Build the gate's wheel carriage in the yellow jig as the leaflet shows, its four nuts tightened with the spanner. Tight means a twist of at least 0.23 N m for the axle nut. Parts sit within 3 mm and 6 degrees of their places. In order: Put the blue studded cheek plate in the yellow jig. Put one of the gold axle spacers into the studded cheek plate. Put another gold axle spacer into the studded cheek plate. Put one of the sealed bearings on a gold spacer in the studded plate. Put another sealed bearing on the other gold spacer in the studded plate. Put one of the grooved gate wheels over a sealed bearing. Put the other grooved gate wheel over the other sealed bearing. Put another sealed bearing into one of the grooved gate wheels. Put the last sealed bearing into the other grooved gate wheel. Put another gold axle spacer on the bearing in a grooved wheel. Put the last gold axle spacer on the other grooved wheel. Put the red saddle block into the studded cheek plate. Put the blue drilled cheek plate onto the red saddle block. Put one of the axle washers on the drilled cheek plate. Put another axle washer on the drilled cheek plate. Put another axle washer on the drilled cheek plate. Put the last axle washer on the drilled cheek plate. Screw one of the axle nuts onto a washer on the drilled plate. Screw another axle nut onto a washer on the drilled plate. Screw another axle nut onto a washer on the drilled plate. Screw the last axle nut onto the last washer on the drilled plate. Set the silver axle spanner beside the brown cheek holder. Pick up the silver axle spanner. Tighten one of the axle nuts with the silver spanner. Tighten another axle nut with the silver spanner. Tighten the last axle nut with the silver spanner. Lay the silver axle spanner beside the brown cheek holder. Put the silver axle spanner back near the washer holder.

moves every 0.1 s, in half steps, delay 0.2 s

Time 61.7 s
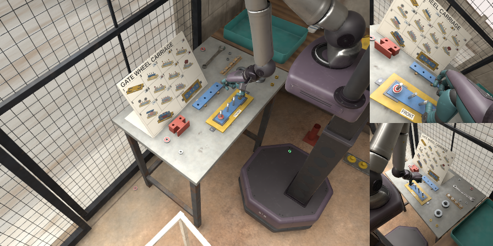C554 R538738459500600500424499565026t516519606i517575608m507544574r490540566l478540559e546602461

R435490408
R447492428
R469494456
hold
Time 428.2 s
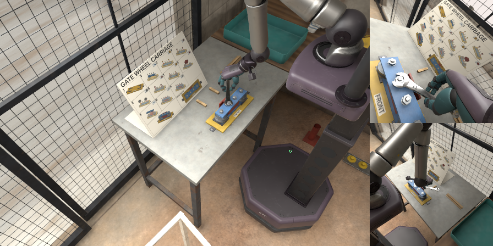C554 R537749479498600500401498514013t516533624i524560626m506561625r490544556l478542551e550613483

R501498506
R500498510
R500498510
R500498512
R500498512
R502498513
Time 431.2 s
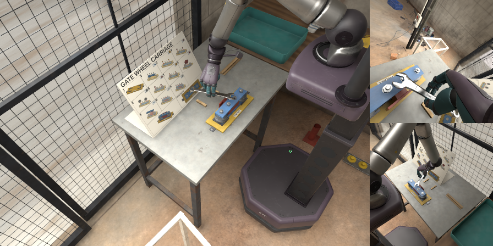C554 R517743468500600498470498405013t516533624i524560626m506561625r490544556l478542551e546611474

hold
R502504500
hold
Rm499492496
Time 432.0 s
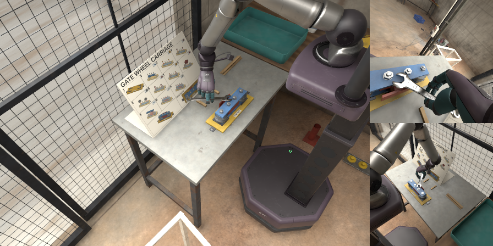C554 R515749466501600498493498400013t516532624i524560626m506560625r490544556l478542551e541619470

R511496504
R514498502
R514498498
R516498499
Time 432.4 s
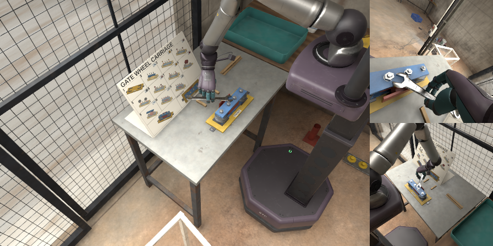C554 R516749466499600497489497401013t516532624i524560626m506560625r490544556l478542551e542618472

R514498498
R516498501
R518498501
R502498500
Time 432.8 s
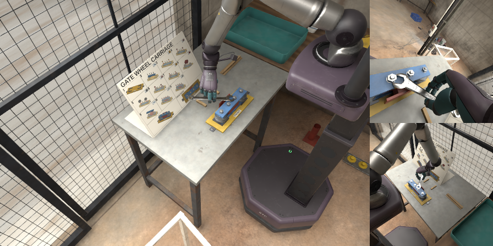C554 R518749466499600497489497401013t515532624i524560626m506561625r490544556l478542551e543618472

hold
hold
hold
hold
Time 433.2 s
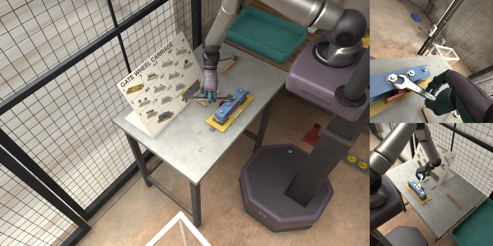C554 R518749466499600497489497401013t515532624i524560626m506561625r490544556l478542551e543618472

R504498499
R502498498
R498498500500502500500
R494498501500504500500
R493498507500508500500
R496498513500514498500
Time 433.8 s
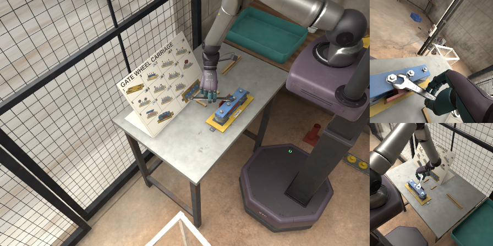C554 R517750466499600497489497401013t515532624i524560626m506561625r490544556l478542551e542618472

R499498518498518498500
R503498519498518498500
R503498521498518498500
R503498519498516498500
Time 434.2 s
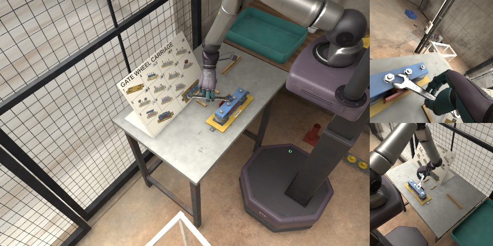C554 R516750468500600496481497402013t515532624i524560626m506560625r490544556l478542551e543618473

R502498513500512500500
hold
hold
hold
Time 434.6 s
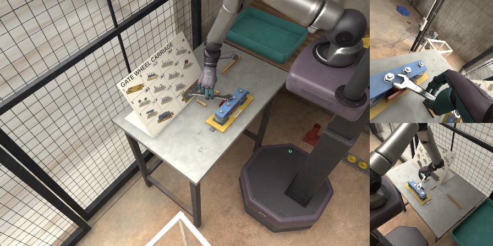C554 R516750471501600496472496404013t515532624i524560626m506560625r490544556l478542551e544618476

R504496501t504518495i497488496m500493497
R508496499498500500500
R510496500498498500500
R514498498
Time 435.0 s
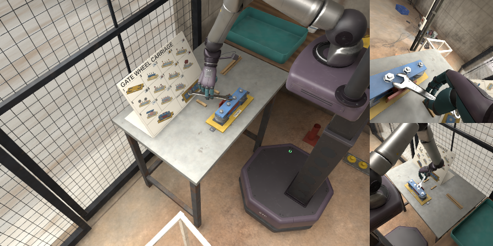C554 R516749471501600496472496404013t516532625i524560626m506560625r490544556l478542551e544618476

R514498498
R517498497
R517496497
R517498497
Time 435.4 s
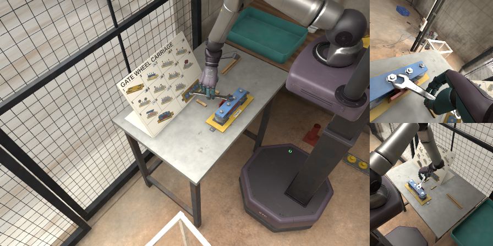C554 R518749471501600495472496404013t515532625i523559626m506560625r490544556l478542551e544618476

R502498498
hold
R500498500
hold
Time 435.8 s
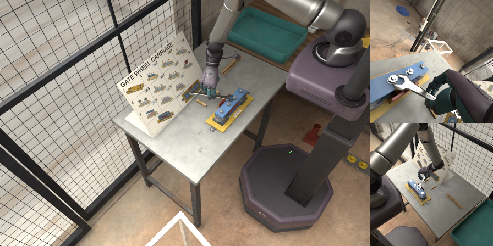C554 R518749470500600495472496404013t514532625i523559626m506560625r490544556l478542551e544617476

hold
hold
R498498498
R496498499500504500500
R497498506500508498500
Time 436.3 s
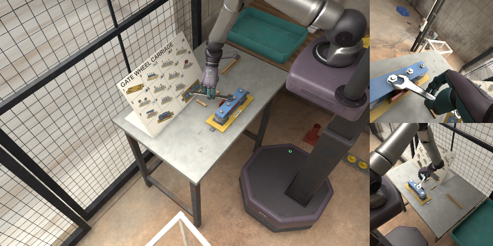C554 R518749470501600495473496404013t515532625i523559626m506560625r490544556l478542551e544618476

R500498512498514498500
R504498515500518498500
R506498515500518498500
R507498515500518498500
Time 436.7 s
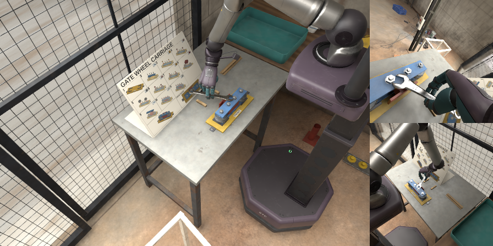C554 R517749471502600495467496406013t515532625i523559626m506560624r490544556l478542551e544618476

R507498515500518498500
R507498517500520498500
R507498515500518498500
R504498511500514500500
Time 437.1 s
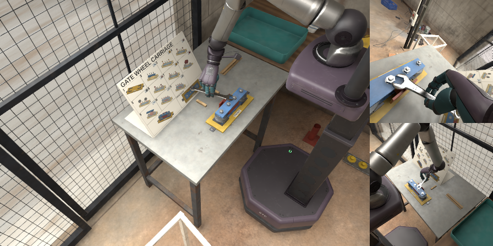C554 R518749474502600495457496410013t515532625i523559626m506560624r490544556l478542551e545617478

Rt504519493i498490496m500494498
hold
R502498500500500500500
hold
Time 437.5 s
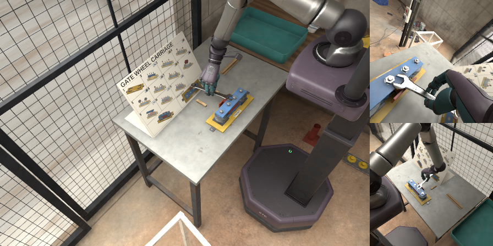C554 R519750476503600495451497413013t515532625i523560626m506560625r490544556l478542551e547617480

hold
R502496498500494500500
R500496498500488500500
hold
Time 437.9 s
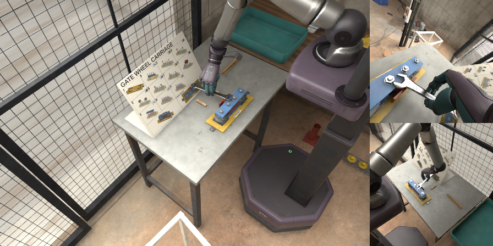C554 R518750476503600495451497413013t516533624i523560626m507561625r490544556l478542551e546617480

hold
hold
Rt502518494i499488496
hold
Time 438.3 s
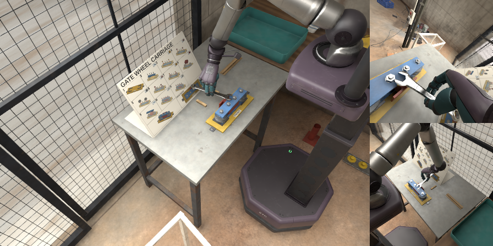C554 R518749476503600495455497411013t516533624i523561626m507560625r490544556l478542551e546617479

hold
R500498500
R498498502
hold
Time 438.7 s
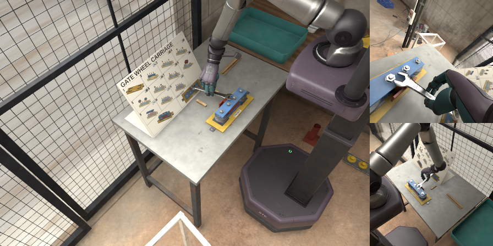C554 R518749476503600495455497411013t516533624i523560626m507560625r490544556l478542551e546617479

hold
hold
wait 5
R506496503504500503500
R507496505505500505500
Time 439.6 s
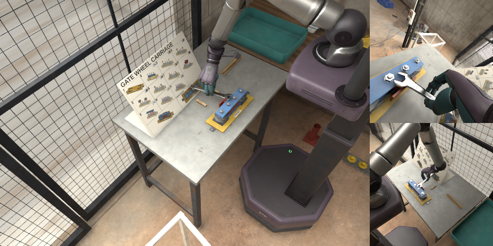C554 R518749476503600495455497411013t516533624i523560626m507561625r490544556l478542551e546618479

R509496506505502507500
R510498504
R508498501
hold
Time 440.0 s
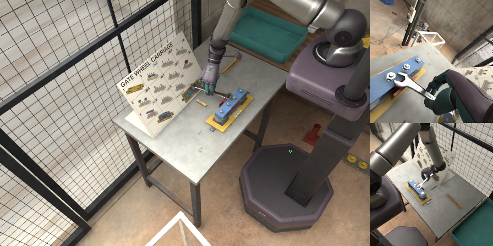C554 R518749477500600497455498411013t516533624i523560626m507561625r490544556l478542551e546616479

Rt501517494
hold
hold
R506498499
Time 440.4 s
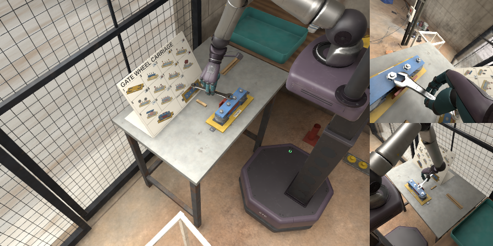C554 R519749477500600498455498411013t515533624i523560626m507561625r490544556l478542551e547616480

R509500497
R513500496
R515498496
R517498497
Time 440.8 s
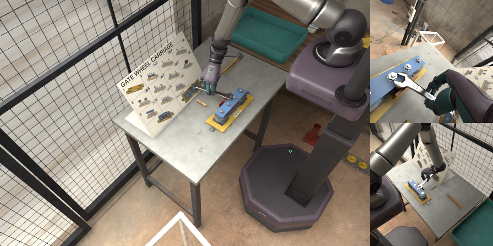C554 R519749476500600498455498411013t515532624i523560626m507560625r490544556l478542551e547616480

R515498496
R515498496
R515498496
R517498497
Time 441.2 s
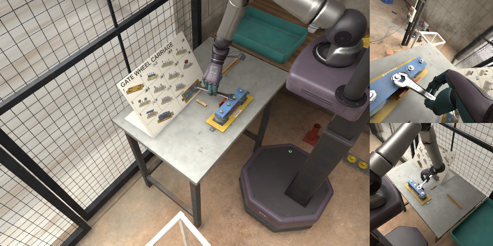C554 R522750476500600498455498411013t515532624i523560626m507560625r490544556l478542551e547615481

R517498497
hold
R508496499
hold
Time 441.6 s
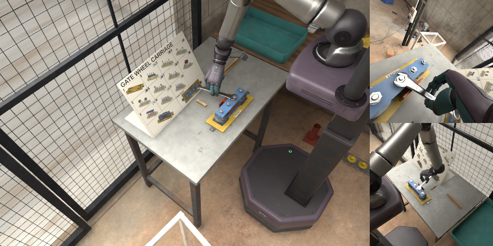C554 R524750475500600498455498411013t515532624i523560626m507560625r490544556l478542551e548615481

hold
R504498501t504518494i499489496m499493497
hold
hold
R504498499
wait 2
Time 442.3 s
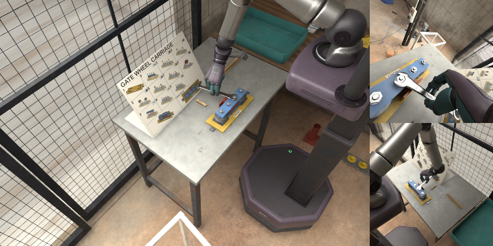C554 R524749475500600498455498411013t515532624i524560626m506560625r490544556l478542551e548615481

R511498508500514500500
R515498519500530500500
R522498528500542500500
R526498529500546500500
R530500527500548500500
R530500525500548500500
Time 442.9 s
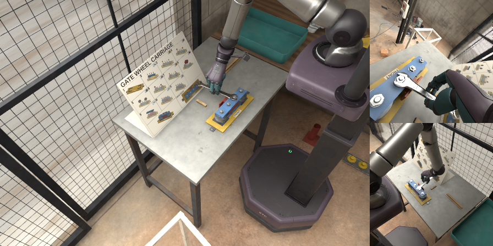C554 R525749478499600498443498418013t515532624i524560626m506560625r490544556l478542551e550614484

R532498524500548500500
R533498522500546500500
R526498513500532500500
hold
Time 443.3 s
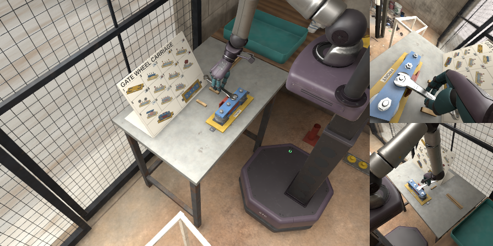C554 R529749483499600498422498437013t515532624i524560626m506560625r490544556l478542551e556612491

hold
hold
hold
R514498502500514500500
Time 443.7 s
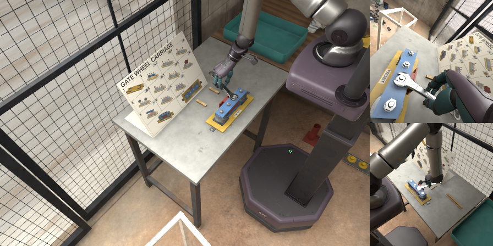C554 R532749485498600498414498449013t515532624i524560626m506560625r490544556l478542551e558611494

R523498508500528500500
R531498511500538500500
R533498510500540500500
R533500508500540500500
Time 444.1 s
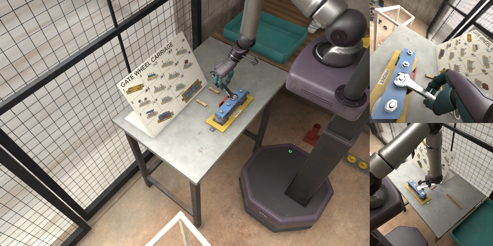C554 R532749485498600499412498452013t515532624i524560626m506560625r490544556l478542551e559611495

R534500506500540500500
R536500504500540500500
R536500502500538500500
R526500500500528500500
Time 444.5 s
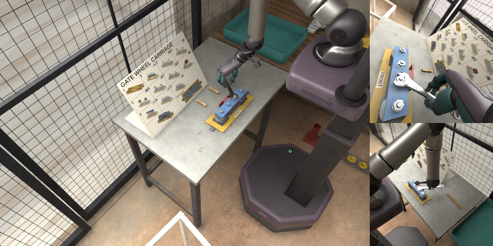C554 R537749487497600499403497477013t515533624i524560626m506560625r490544556l478542551e561611497

hold
R509498497
R507498497
hold
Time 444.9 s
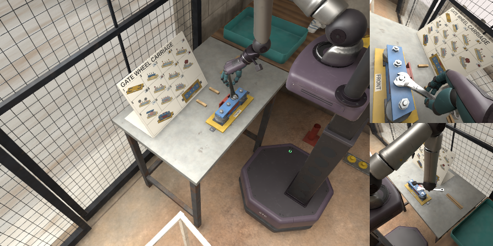C554 R541749488497600500400497494013t515533624i524560626m506561625r490544556l478542551e561612497

hold
R515500496498512498500
R525500496498526498500
R533498496498536500500
R535498496500536500500
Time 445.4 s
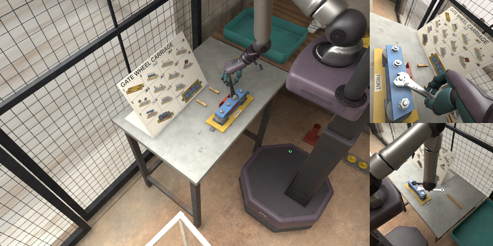C554 R542749488497600500400497496013t515533624i524560626m506561625r490544556l478542551e561612497

R527500495500526500500
R517500495t503516495i497487495
hold
hold
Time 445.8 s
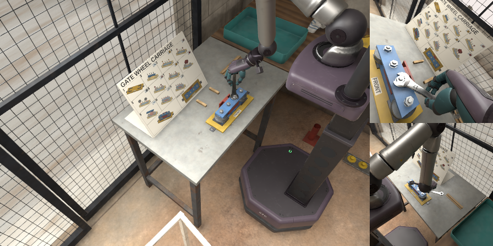C554 R546749488497600500401497514013t515533624i524561626m506561625r490544556l478542551e560613497

hold
R500500498500492498500
R494500499500484498500
R494498501500484500500
hold
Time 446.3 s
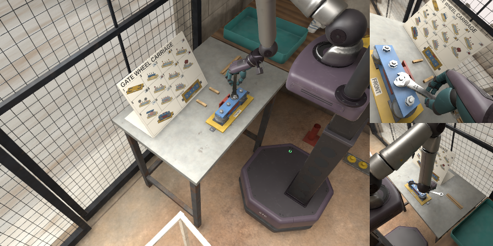C554 R546749488497600500401497517013t515533624i523561626m506561625r490544556l478542551e560613497

hold
hold
hold
hold
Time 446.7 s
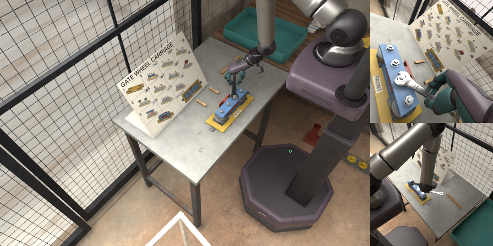C554 R545749488497600500401497510013t516533625i523560626m506560625r490544556l478542551e560613497

hold
R501500496
hold
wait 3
R502498500i498488496
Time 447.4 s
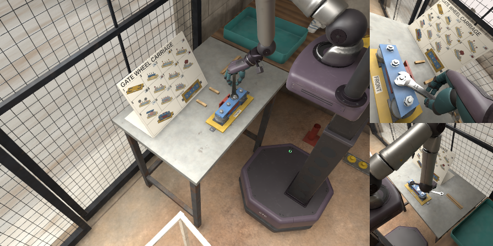C554 R545750488497600500401497510013t515533625i523560626m506560625r490544556l478542551e560613497

R501498504
R501498508
R498498512
R500498514
R500498512
R500498512
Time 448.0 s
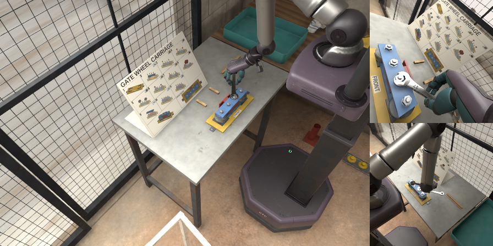C554 R545750489497600500401497510013t516533625i523560626m506560625r490544556l478542551e561613497

R500498510
R500498512
R500498510
R501498508
